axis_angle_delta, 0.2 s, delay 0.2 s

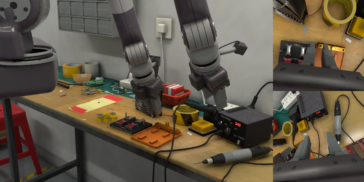R 518 -259 176, 50 26 -82, -1 -95 -31, 44. L 484 -8 70, 39 16 -91, 36 -93 -1, 21. Base. Camera -43 -890 451, 44 85 -30, 89 -46 0

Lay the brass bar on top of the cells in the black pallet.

right position: 0.0 0.0 0.0
left position: 2.0 -4.4 -0.7; rotation: -0.25 0.00 -0.97 0.4
base: 0.0 0.0 0.0
